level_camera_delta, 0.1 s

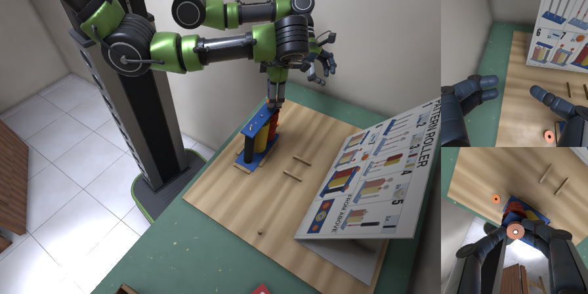R 135 503 576, 0 100 0, 4 0 -100, 24, tips 0 -21 145, 12 20 146, -12 21 147. L 329 515 679, 59 71 -38, -54 0 -84, 46, tips 0 32 129, 12 -31 131, -12 -31 131. Base. Camera 687, -3 78 62, 100 4 0

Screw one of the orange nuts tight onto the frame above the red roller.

R500500499500544500482t500511496i500491497m500489497 L500500500500500500499t500500500i500500500m500500500 B500500500
